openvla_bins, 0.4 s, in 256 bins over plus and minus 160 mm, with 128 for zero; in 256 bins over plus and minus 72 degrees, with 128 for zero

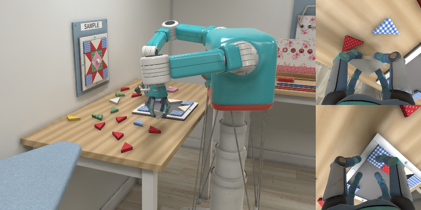R -34 -61 1743, 3 93 36, 88 15 -45, 48, tips 0 -31 123, 31 0 123, 0 31 123, -30 0 123. L -2 35 1432, -2 95 30, -87 -17 46, 44, tips 0 26 121, 27 0 122, 0 -31 123, -30 0 123. Base. Camera 535, 1 -95 -31

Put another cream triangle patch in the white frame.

40 127 139 124 146 136 97 128 128 128 128 128 128 128 128 128 128 128 128 136 109 205 129 76 111 59 128 128 128 128 128 128 128 128 127 128 128 128 128 128 128
